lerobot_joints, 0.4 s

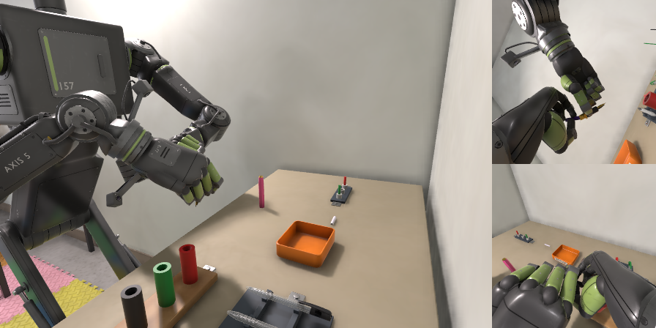R joints 25 25 -27 112 43 -72 43, 478 -57 901, -9 55 -83, 99 14 -1, 0, tips 13 37 106, 19 56 108, 6 45 63, -10 43 56, -22 41 51. L joints 50 12 -102 101 -54 -95 69, 480 -34 930, 91 23 -34, -41 43 -81, 0, tips 11 -39 106, 19 -53 109, 7 -45 62, -10 -43 56, -22 -42 51. Torso joints 418. Base. Camera 786 -435 1087, -47 84 -27, 88 48 -4
{"right_j1.pos": 24.7, "right_j2.pos": 24.7, "right_j3.pos": -27.0, "right_j4.pos": 111.8, "right_j5.pos": 42.6, "right_j6.pos": -71.8, "right_j7.pos": 42.6, "right_grip.pos": 0, "right_thumb_x.pos": 13.1, "right_thumb_y.pos": 36.7, "right_thumb_z.pos": 105.6, "right_index_x.pos": 18.5, "right_index_y.pos": 55.6, "right_index_z.pos": 108.5, "right_middle_x.pos": 6.5, "right_middle_y.pos": 45.2, "right_middle_z.pos": 63.1, "right_ring_x.pos": -9.8, "right_ring_y.pos": 42.9, "right_ring_z.pos": 56.1, "right_little_x.pos": -21.8, "right_little_y.pos": 41.3, "right_little_z.pos": 51.2, "left_j1.pos": 50.4, "left_j2.pos": 11.8, "left_j3.pos": -102.0, "left_j4.pos": 101.4, "left_j5.pos": -54.5, "left_j6.pos": -95.1, "left_j7.pos": 68.7, "left_grip.pos": 0, "left_thumb_x.pos": 10.7, "left_thumb_y.pos": -39.2, "left_thumb_z.pos": 105.5, "left_index_x.pos": 19.1, "left_index_y.pos": -52.7, "left_index_z.pos": 108.8, "left_middle_x.pos": 6.8, "left_middle_y.pos": -44.9, "left_middle_z.pos": 62.1, "left_ring_x.pos": -10.3, "left_ring_y.pos": -43.0, "left_ring_z.pos": 55.9, "left_little_x.pos": -21.9, "left_little_y.pos": -42.2, "left_little_z.pos": 50.7, "t1.pos": 418.2, "forward.pos": 0.0, "left.pos": 0.0, "turn_left.pos": 0.0}

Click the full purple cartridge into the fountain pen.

{"right_j1.pos": 25.1, "right_j2.pos": 24.6, "right_j3.pos": -27.1, "right_j4.pos": 112.0, "right_j5.pos": 42.5, "right_j6.pos": -72.0, "right_j7.pos": 42.8, "right_grip.pos": 0, "right_thumb_x.pos": 19.7, "right_thumb_y.pos": 52.9, "right_thumb_z.pos": 96.3, "right_index_x.pos": 22.3, "right_index_y.pos": 39.7, "right_index_z.pos": 96.3, "right_middle_x.pos": 6.5, "right_middle_y.pos": 44.5, "right_middle_z.pos": 62.8, "right_ring_x.pos": -9.9, "right_ring_y.pos": 43.1, "right_ring_z.pos": 55.8, "right_little_x.pos": -21.2, "right_little_y.pos": 40.6, "right_little_z.pos": 51.1, "left_j1.pos": 50.4, "left_j2.pos": 12.6, "left_j3.pos": -102.1, "left_j4.pos": 102.4, "left_j5.pos": -54.5, "left_j6.pos": -95.2, "left_j7.pos": 68.2, "left_grip.pos": 0, "left_thumb_x.pos": 21.3, "left_thumb_y.pos": -62.6, "left_thumb_z.pos": 87.7, "left_index_x.pos": 25.2, "left_index_y.pos": -29.4, "left_index_z.pos": 87.2, "left_middle_x.pos": 6.8, "left_middle_y.pos": -44.9, "left_middle_z.pos": 62.2, "left_ring_x.pos": -10.4, "left_ring_y.pos": -42.9, "left_ring_z.pos": 55.5, "left_little_x.pos": -21.4, "left_little_y.pos": -42.3, "left_little_z.pos": 50.9, "t1.pos": 418.2, "forward.pos": 0.0, "left.pos": 0.1, "turn_left.pos": 0.0}
